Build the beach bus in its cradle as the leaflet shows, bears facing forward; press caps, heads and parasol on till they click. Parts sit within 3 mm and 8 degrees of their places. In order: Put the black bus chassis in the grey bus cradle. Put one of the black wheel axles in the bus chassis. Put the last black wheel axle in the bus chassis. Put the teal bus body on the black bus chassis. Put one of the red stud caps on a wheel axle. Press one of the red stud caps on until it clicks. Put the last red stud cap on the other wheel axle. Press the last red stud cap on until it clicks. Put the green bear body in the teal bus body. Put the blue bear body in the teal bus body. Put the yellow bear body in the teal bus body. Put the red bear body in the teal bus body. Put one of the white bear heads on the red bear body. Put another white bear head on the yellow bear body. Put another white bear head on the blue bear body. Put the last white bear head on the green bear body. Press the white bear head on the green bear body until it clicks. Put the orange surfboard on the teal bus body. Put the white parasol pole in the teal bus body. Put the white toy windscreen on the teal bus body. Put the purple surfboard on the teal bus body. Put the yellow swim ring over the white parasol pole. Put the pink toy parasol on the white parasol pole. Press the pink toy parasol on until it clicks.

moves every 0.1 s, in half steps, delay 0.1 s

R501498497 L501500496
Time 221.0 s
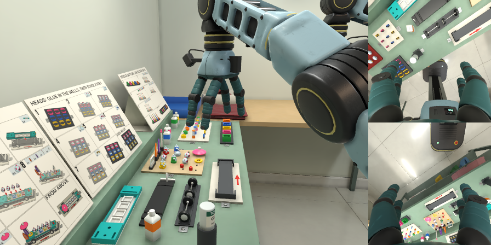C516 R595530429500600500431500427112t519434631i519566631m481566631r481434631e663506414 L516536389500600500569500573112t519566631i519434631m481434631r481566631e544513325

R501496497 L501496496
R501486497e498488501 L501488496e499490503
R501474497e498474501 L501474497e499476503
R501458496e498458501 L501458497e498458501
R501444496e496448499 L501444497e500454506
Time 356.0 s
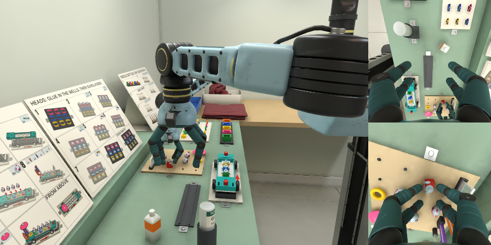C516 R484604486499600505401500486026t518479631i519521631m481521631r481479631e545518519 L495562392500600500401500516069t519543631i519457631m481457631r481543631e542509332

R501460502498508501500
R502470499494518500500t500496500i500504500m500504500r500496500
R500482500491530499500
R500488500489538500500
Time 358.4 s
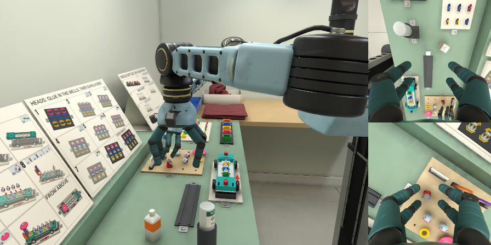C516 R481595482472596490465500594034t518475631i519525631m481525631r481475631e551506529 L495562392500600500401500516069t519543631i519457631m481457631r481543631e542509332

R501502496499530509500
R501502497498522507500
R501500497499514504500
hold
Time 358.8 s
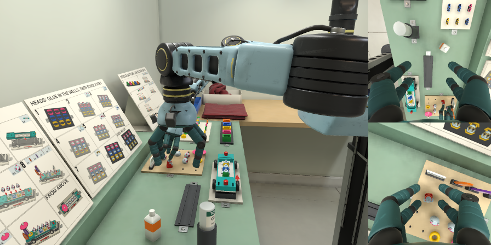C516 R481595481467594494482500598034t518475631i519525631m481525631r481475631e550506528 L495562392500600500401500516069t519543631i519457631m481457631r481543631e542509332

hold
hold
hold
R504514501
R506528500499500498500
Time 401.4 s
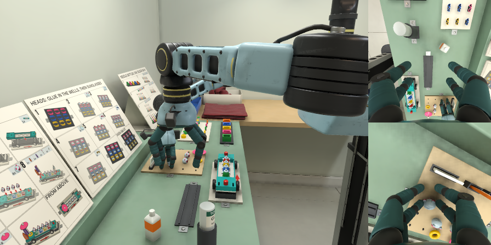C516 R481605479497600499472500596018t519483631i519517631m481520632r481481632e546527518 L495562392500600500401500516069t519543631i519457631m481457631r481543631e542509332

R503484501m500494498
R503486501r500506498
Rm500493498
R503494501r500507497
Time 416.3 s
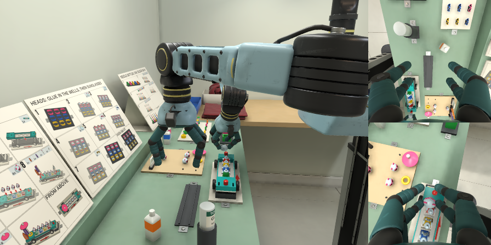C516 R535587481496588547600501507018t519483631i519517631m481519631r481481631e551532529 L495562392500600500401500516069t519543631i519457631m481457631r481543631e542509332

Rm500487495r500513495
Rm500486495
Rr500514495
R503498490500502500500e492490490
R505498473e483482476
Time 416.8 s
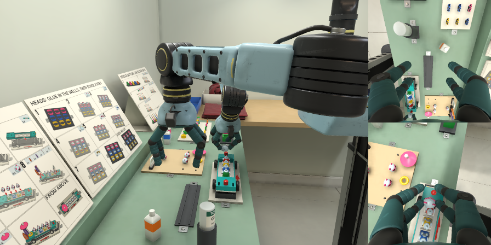C516 R535587481497588547600500507018t519483631i519517631m481519631r481481631e551532529 L495562392500600500401500516069t519543631i519457631m481457631r481543631e542509332

R506498464498504501500m500485495e479478465
R506502464r500515495e481482464
R504504475e487486475
R503508486e490484484
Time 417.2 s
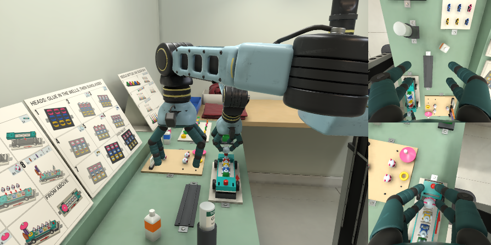C516 R536587474498588547600500505018t519483631i519517631m481519631r481482631e548528524 L495562392500600500401500516069t519543631i519457631m481457631r481543631e542509332

R503510497m500484495e495486491
R503510501r500516495e496484495
R503508501m500484494r500516494e496484495
R503508501e496484495
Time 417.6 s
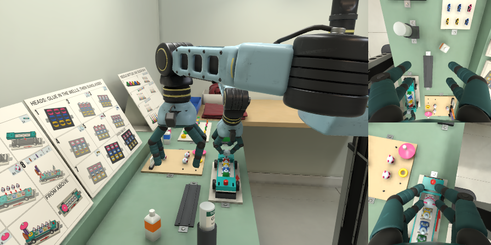C516 R536589474497588547600500505018t519483631i519517631m481518632r481481631e547526523 L495562392500600500401500516069t519543631i519457631m481457631r481543631e542509332

R501508502m500483494e497486497
Rr500517494
Rm500483493
hold
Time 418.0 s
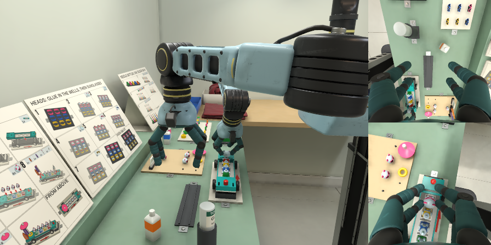C516 R536589474497588546600500505018t519483631i519517631m481518632r481482631e547524522 L495562392500600500401500516069t519543631i519457631m481457631r481543631e542509332

hold
Rm500482493r500518494
Rr500518493
R503506503
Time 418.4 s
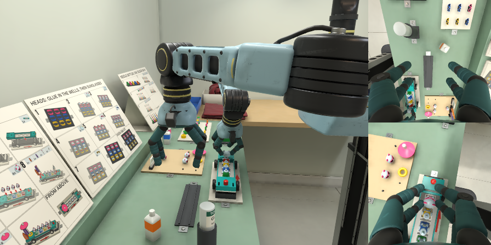C516 R536589474497589546600500505018t519483631i519517631m481518631r481482631e547524522 L495562392500600500401500516069t519543631i519457631m481457631r481543631e542509332

R503508503e498494494
R501512504m500481493r500519493e497484497
R501514504e496480495
R502516506e497486491
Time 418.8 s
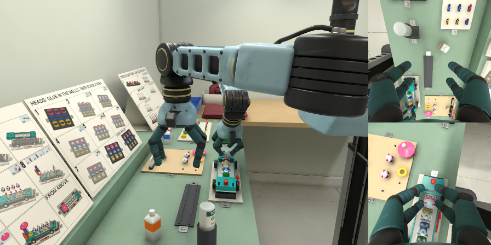C516 R536590474497589546600501505018t519483631i519517631m481518631r481482631e546521522 L495562392500600500401500516069t519543631i519457631m481457631r481543631e542509332

R502516506e497488491
Rm500480493r500520493
hold
hold
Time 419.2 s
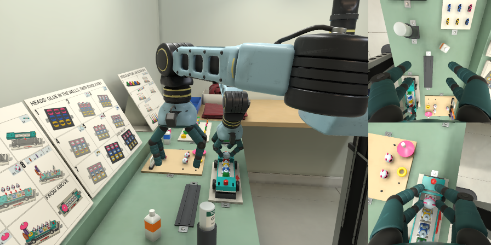C516 R536591474497589546600501505018t519483631i519517631m481519631r481482631e546519521 L495562392500600500401500516069t519543631i519457631m481457631r481543631e542509332

Rm500479492r500520492
Rr500521492
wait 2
R503504503m500478492
R503500501t500494500i500506500m500484493r500515493e497492492
Rt500485500i500515500m500495496r500505496e497488491
Rm500497496r500502496
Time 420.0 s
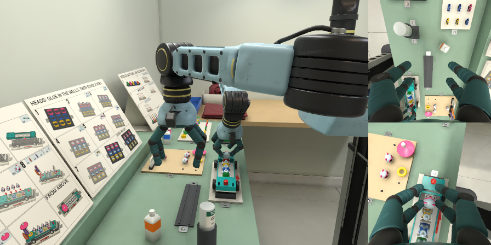C516 R536591474497589546600500505030t519476631i519522631m481519631r481481630e546518521 L494562392500600500401500516069t519543631i519457631m481457631r481543631e542509332

Rm500499497r500500497
Rm500501499r500498499
Rm500504500r500497500
Rm500506501r500495501
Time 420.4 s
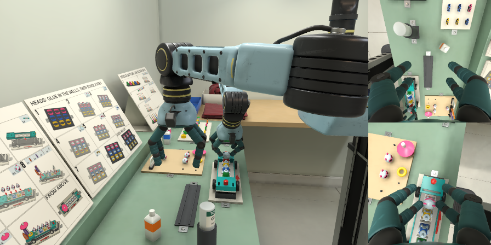C516 R536591474498588547600500505047t519468631i519532631m481521629r481478629e546517520 L495562392500600500401500516069t519543631i519457631m481457631r481543631e542509332

Rm500509502r500492502
Rm500509502r500491502
hold
Rm500504501r500496501
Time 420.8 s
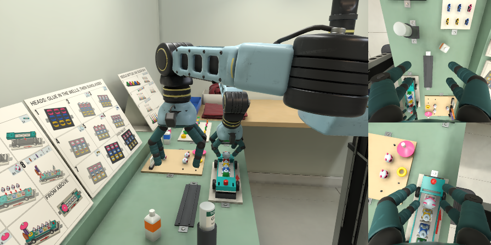C516 R536591474498588547600500505048t519468631i519532631m481530631r481470631e546517520 L495562392500600500401500516069t519543631i519457631m481457631r481543631e542509332

hold
hold
R503480501
R501462504e503468501
R490454512500490500500e505450509
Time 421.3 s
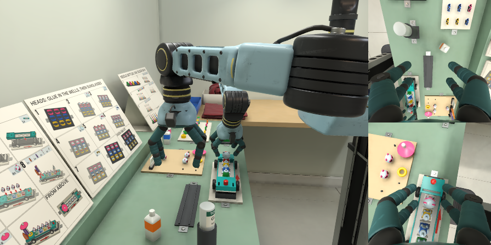C516 R536589474497589546600500505048t519468631i519532631m481532631r481468631e546516520 L495562392500600500401500516069t519543631i519457631m481457631r481543631e542509332

R480460520500478500500t500505500i500495500m500495500r500505500e508448512
R473472525500466500500
R471486525500460500500t500505500i500495500m500495500r500505500
R469492526500456500500t500507499i500490498m500490498r500510498
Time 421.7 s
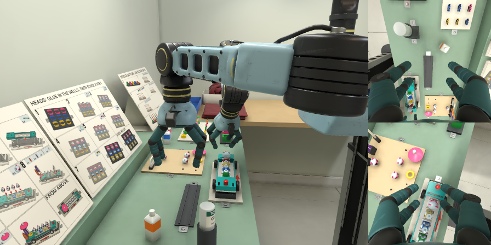C516 R532583477490589545598500521039t519473631i519528631m481528631r481472631e548508523 L495562392500600500401500516069t519543631i519457631m481457631r481543631e542509332

R468496529502454499500t500501500i500498500m500498500r500501500
R465498532501454502500r500499500
R463500532501454502500
R459500534501454502500i500502500m500502500
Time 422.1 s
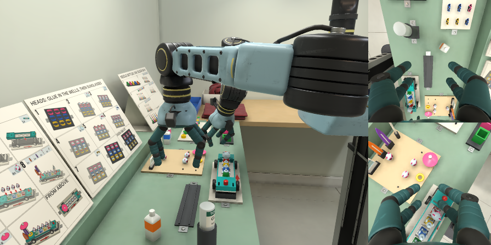C516 R525583482479588541589500546035t519474631i519525631m481525631r481474631e550506529 L495562392500600500401500516069t519543631i519457631m481457631r481543631e542509332

R460498536500454500500
R460498536500454500500
R460498536500454500500
R460500536501454502500
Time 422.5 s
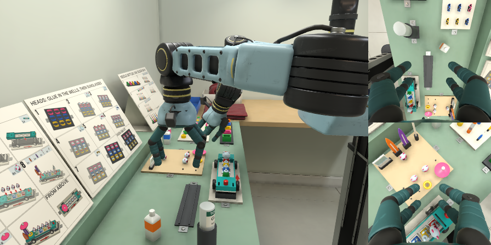C516 R518583488469589534573500568036t519474631i519526631m481526631r481474631e555505536 L495562392500600500401500516069t519543631i519457631m481457631r481543631e542509332

R460500536501454502500
R459504534499454503500
R461506533499454503500
R463512532501454502500
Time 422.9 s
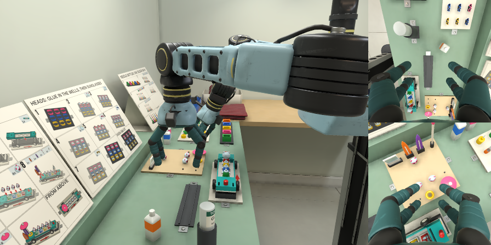C516 R510584493460588524552500585036t519474631i519526631m481526631r481474631e561504543 L495562392500600500401500516069t519543631i519457631m481457631r481543631e542509332

R467516531501454502500
R470522528500454500500
R471526525498454501500e525506523
R473532525498454501500e522510520
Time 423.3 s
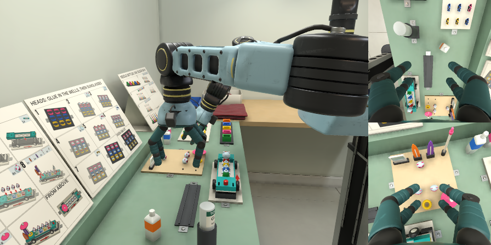C516 R503588498455588512524500597036t519474631i519526631m481526631r481474631e566506549 L495562392500600500401500516069t519543631i519457631m481457631r481543631e542509332

R474534522499454503500e523520522
R478538521501458502500e521534522
R481538519501460502500e518536519
R486530515500468500500e514528514
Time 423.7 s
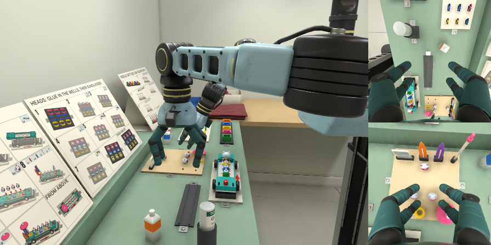C516 R500594501453588501503500600036t519474631i519526631m481526631r481474631e570510552 L495562392500600500401500516069t519543631i519457631m481457631r481543631e542509332

R490522512498476501500e510522509
R496512506
R499506503
R502502499501498502500
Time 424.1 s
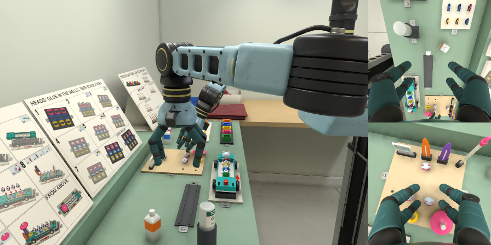C516 R498597502453588496492500600036t519474631i519526631m481526631r481474631e571513553 L495562393500600500401500516069t519543631i519457631m481457631r481543631e542509332

hold
hold
hold
R502512499499500498500
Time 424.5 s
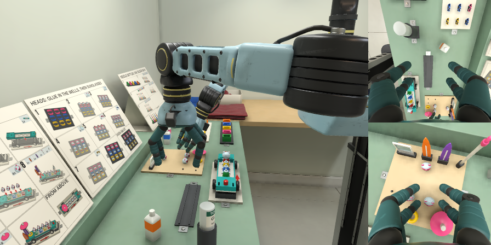C516 R498597502453588496492500600036t519474631i519526631m481526631r481474631e571513553 L495562392500600500401500516069t519543631i519457631m481457631r481543631e542509332

R501526497499498498500
R501536497
R502538499
R502526499
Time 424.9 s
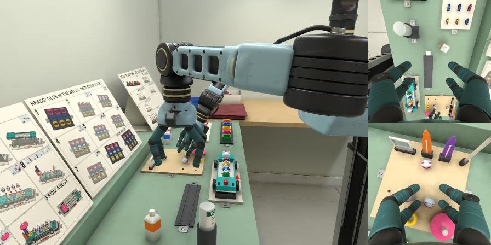C516 R498602501454588495491500600036t519474631i519526631m481526631r481474631e569515552 L495562392500600500401500516069t519543631i519457631m481457631r481543631e542509332

hold
hold
Rt500505500i500495500m500495500r500504500
hold
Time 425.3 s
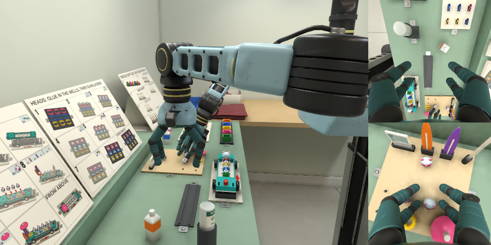C516 R498604501454588495491500600034t519475631i519525631m481525631r481474631e569516552 L495562392500600500401500516069t519543631i519457631m481457631r481543631e542509332

Rt500505500i500495500m500495500r500504500
Rt500505500i500495500m500495500r500504500
Rt500504500i500495500m500495500r500504500
Rt500503500r500504500
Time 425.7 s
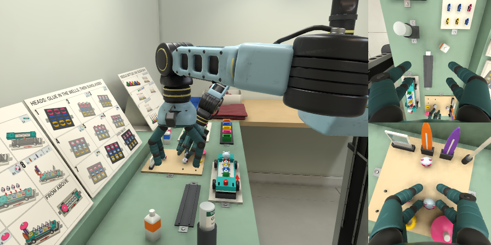C516 R498604502454588495491500600021t519481631i519519631m481520631r481479631e569516552 L495562392500600500401500516069t519543631i519457631m481457631r481543631e542509332

Rt500502499i500497499m500497499r500503499
Rt500505498i500493497m500492497r500508497
Rt499500500i500500501m500498500r500504500
Rt500499501i500501501m500498500
Ri500503501r500504500
